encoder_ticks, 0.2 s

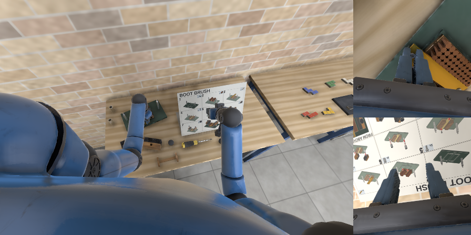R joints -20 5 121 0 -86 0, 541 -47 254, 60 22 -77, -34 94 0, 48. L joints 18 11 84 0 -95 -34, 482 346 44, 0 0 -100, 27 96 0, 9. Torso joints 815. Base. Head 17 59. Camera 95 19 875, 49 15 -86, 29 -96 0
1819,2104,3421,2048,1073,2052,48,2252,2170,3001,2045,970,1663,9,815,0,0,2048,2238,2723

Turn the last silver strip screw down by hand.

1819,2105,3420,2048,1073,2052,48,2251,2170,3001,2045,972,1339,0,815,0,0,2048,2238,2723
